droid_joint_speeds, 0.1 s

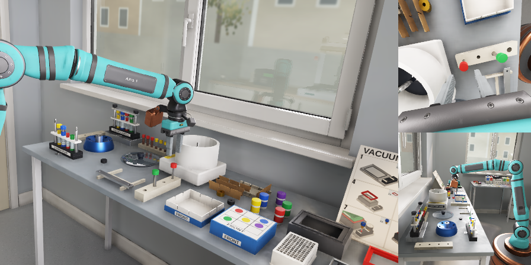R joints 34 10 92 0 78 -112, 640 -383 141, 0 1 -100, -98 20 0, 42. Camera -383 -913 533, 89 38 -26, 41 -90 10

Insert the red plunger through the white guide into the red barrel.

[0.00, 0.00, 0.05, 0.00, -0.05, 0.00, 0.61]
